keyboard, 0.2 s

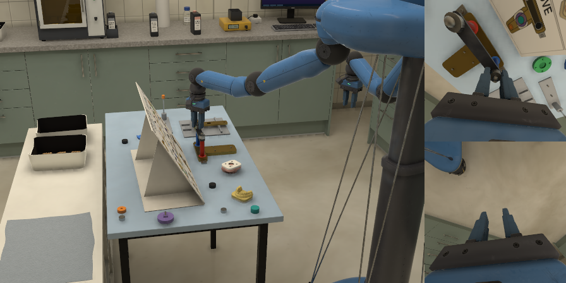R 666 959 2484, 0 100 0, -70 0 71, 33. L -62 953 2209, 0 100 0, -83 0 55, 24. Base. Camera 1065, 0 42 91, 100 0 0

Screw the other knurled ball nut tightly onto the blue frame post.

L> d1 e24 x24
